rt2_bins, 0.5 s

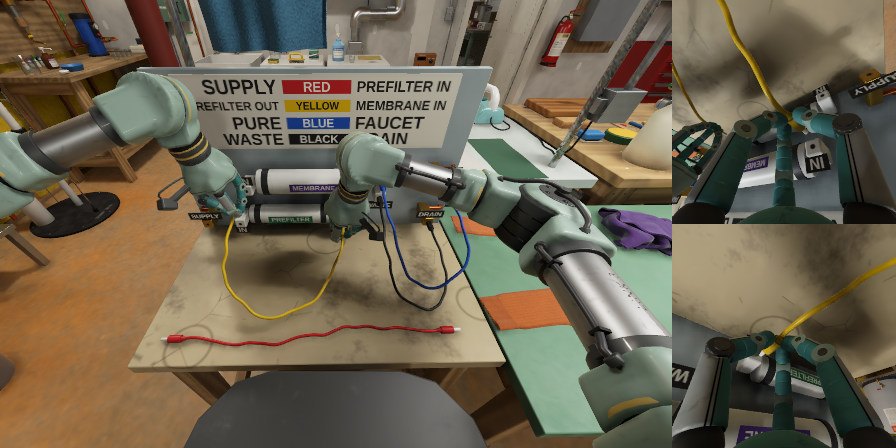R 556 -6 100, 23 16 -96, -15 98 13, 4, tips 0 -21 145, 4 1 146, -5 2 147. L 545 215 183, 21 -16 -96, 7 99 -15, 4, tips 0 20 145, 4 -1 146, -5 -3 147. Base. Head 0 41. Camera 111 1 527, 75 0 -66, 0 -100 0

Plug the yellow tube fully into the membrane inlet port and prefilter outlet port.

0 137 128 114 129 129 133 182 128 128 128 128 128 128 128 128 128 141 128 126 128 127 123 181 128 128 128 128 128 128 128 128 128 128 128 128 128 128
